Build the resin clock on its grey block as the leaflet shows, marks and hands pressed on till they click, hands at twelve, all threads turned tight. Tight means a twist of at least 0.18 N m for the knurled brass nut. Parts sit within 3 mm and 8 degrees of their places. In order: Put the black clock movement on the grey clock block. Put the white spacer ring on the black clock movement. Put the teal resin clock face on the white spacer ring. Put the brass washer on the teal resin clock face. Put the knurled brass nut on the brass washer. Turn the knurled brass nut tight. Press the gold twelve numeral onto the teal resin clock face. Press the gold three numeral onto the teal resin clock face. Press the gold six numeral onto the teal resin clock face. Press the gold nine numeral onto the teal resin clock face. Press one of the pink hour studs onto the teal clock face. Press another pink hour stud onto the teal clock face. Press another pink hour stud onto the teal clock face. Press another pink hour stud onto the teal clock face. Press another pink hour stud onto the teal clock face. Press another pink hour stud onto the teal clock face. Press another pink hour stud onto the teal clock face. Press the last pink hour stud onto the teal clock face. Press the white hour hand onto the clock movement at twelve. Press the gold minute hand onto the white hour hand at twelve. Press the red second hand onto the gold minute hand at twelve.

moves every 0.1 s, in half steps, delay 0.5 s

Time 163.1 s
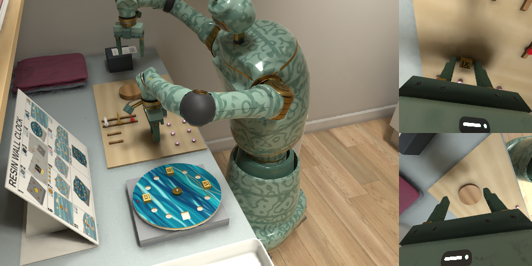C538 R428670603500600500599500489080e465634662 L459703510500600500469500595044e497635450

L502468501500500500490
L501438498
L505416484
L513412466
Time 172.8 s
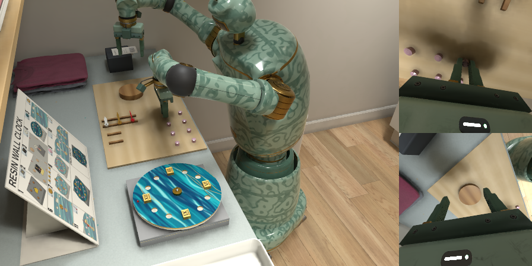C538 R428671603500600500599500489080e465633662 L465703544500600501470500595016e486629477

L499414474e527464474
L498436443e533472450
L499464414e534490432
L499486398
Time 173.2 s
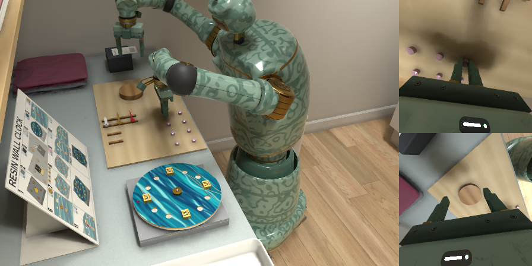C538 R428671603500600500599500489080e465633662 L465700544499600500470500595014e487627477

L499496398
L499500398
L498500395
L498502395499500497500
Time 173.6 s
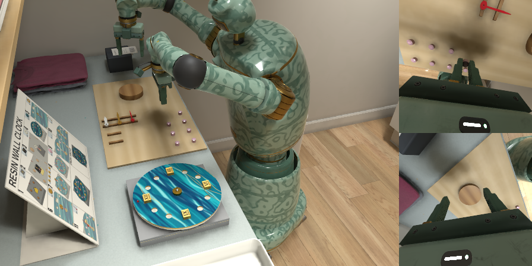C538 R428671604500600500599500489080e465634662 L465684537499600500470499595014e493619470

L498502395
L498502395
L499500398
L499500398
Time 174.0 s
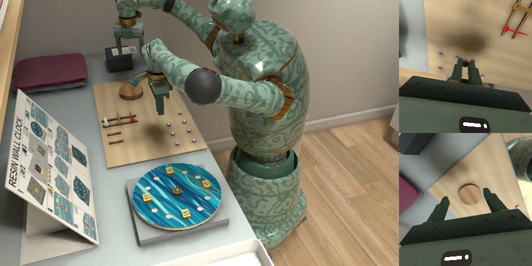C538 R428670603500600500599500489080e465634662 L464682512499600501470499595014e504623449

L497502397
L498502395
L498500395
L498500395
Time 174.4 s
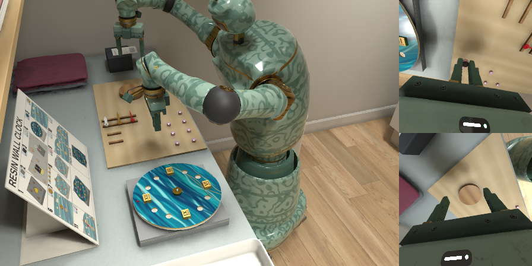C538 R428671603500600500599500489080e465634662 L463682490500600501470499595014e515628436

L497502397
L496508399
L497516408
L499530437
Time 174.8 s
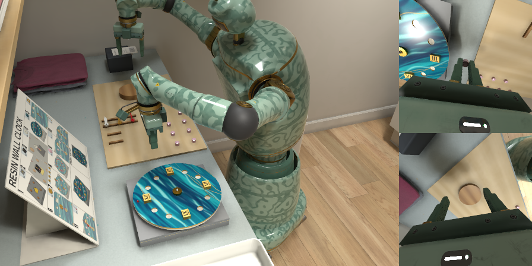C538 R428671603500600500599500489080e465634662 L462682470500600500470500595014e523632430

L499538469
L501526491
L501508498
hold
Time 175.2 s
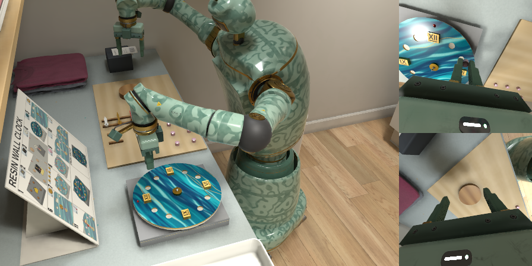C538 R428671603500600500599500489080e465634662 L461683445500600500469500595014e531638424

hold
L501506503
L500510504
L498510503
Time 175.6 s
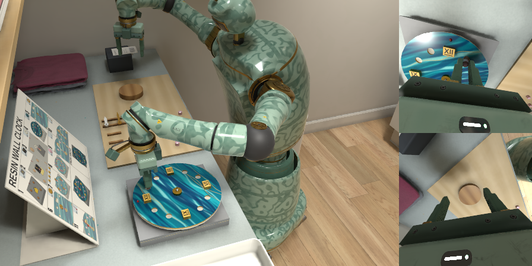C538 R428671603500600500599500489080e465634662 L460689438500600499469501595014e531641423

L497508501502500501500
L500506500
L502508501
L502508501
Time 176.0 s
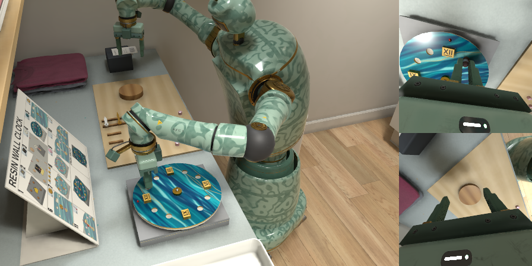C538 R428671603500600500599500489080e465634662 L460691439500600499469501595014e531641423

L502510501
L502514501
L502516501
hold
